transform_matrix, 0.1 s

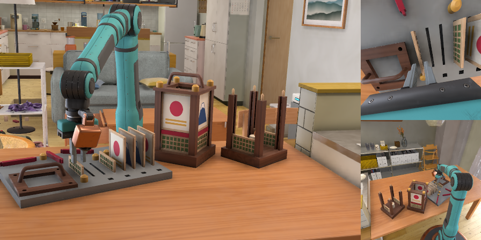R 562 -360 76, 0 0 -100, -10 99 0, 18. Camera 1846 -696 519, -86 45 -24, 46 89 3
matrix: -0.995 -0.100 0.000 0.562 -0.100 0.995 -0.003 -0.360 0.000 -0.003 -1.000 0.076; gripper: 0.018

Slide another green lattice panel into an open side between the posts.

matrix: -0.995 -0.100 -0.002 0.562 -0.100 0.995 -0.006 -0.360 0.002 -0.006 -1.000 0.064
